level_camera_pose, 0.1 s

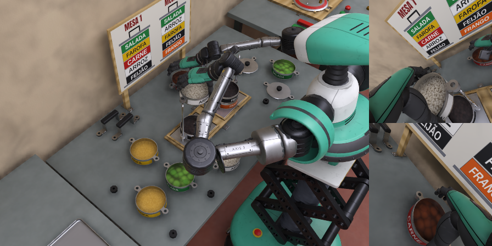R 5 1158 1241, -9 100 1, -95 -9 29, 96, tips 15 -31 112, 21 124 112, 4 125 113, -13 125 110, -29 121 89. L 47 950 961, -10 99 4, 91 10 -41, 96, tips 15 12 123, 21 -111 120, 4 -110 124, -13 -106 121, -28 -102 103. Base. Camera 1201, 0 76 65, 100 0 0
R501789560491600501405491529096t500500500i500500500m500500500r500500500l500500500 L512737490490599504591510459096t500500500i500500500m500500500r500500500l500500500 B500500500

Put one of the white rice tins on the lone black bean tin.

R501791561t500501500i500501499 L512739490490599504591510459092t498490502i499507502m500512502r501507501
